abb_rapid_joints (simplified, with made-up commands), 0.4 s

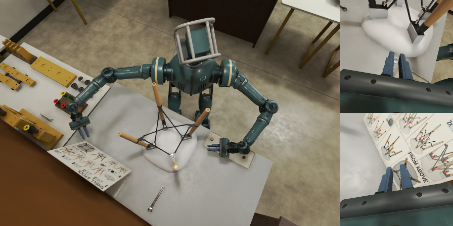R joints 50 86 -49 54 -49 65 -100, 470 -659 886, 70 29 -66, 66 -62 43, 18. L joints 61 55 -69 94 -51 62 -72, 467 138 828, -5 -85 -52, -100 5 2, 12. Torso joints 260. Base. Camera 751 -20 2003, -40 -9 -91, -9 99 -6
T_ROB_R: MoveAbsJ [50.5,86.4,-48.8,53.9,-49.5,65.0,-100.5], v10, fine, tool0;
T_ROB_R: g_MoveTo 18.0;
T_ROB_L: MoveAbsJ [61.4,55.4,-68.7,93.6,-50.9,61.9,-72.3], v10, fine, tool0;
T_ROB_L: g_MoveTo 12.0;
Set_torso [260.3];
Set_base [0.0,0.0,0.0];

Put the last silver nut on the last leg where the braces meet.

T_ROB_R: MoveAbsJ [50.6,86.4,-48.7,53.9,-49.6,65.2,-100.4], v10, fine, tool0;
T_ROB_L: MoveAbsJ [71.5,34.3,-72.1,79.4,-49.1,82.3,-79.5], v300, fine, tool0;
T_ROB_L: g_MoveTo 0.0;
Set_torso [259.0];
Set_base [-0.2,0.1,0.0];
